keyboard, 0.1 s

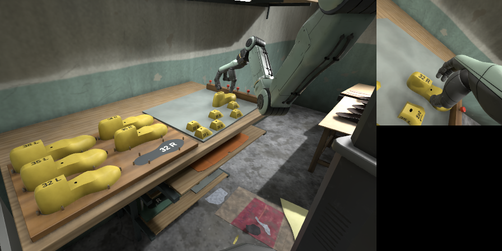R 208 349 1062, 0 100 0, -73 0 68, 55, tips 19 19 149, 30 93 150, 8 93 149, -13 49 80. Base. Camera 444, 1 48 88, 100 -2 0

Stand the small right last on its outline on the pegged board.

> f11 x1
